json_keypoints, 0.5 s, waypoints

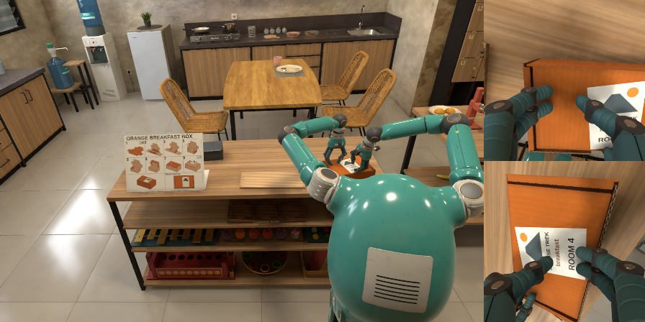R 529 85 904, 30 21 -93, -76 -53 -37, 28, tips 0 -23 145, 12 22 146, -12 22 146. L 559 188 897, 0 0 -100, 41 -91 0, 28, tips 0 23 146, 12 -22 146, -12 -22 147. Base. Camera -889 245 1813, 80 25 -54, 26 -96 -6
{"right": {"points": [492.4, 59.4, 1015.1, 547.0, 97.8, 912.5, 510.8, 72.4, 894.8], "thumb": [0.0, -22.7, 145.2], "index": [11.5, 21.9, 146.3], "middle": [-11.5, 22.2, 146.5]}, "left": {"points": [559.0, 188.2, 1016.7, 569.0, 166.6, 896.6, 549.4, 210.0, 896.7], "thumb": [0.0, 22.8, 145.7], "index": [11.5, -22.3, 146.4], "middle": [-11.5, -21.8, 146.8]}, "base": [0.0, 0.0, 0.000]}

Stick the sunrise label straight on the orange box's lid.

{"right": {"points": [484.9, 54.5, 1015.9, 539.4, 92.8, 913.3, 503.4, 67.4, 895.7], "thumb": [0.0, -22.8, 145.2], "index": [11.5, 22.1, 146.2], "middle": [-11.5, 22.3, 146.4]}, "left": {"points": [559.1, 188.3, 1015.6, 569.1, 166.1, 895.6, 549.0, 210.7, 895.6], "thumb": [0.0, 23.2, 145.9], "index": [11.5, -23.7, 146.7], "middle": [-11.5, -22.1, 146.9]}, "base": [0.1, -0.2, 0.000]}
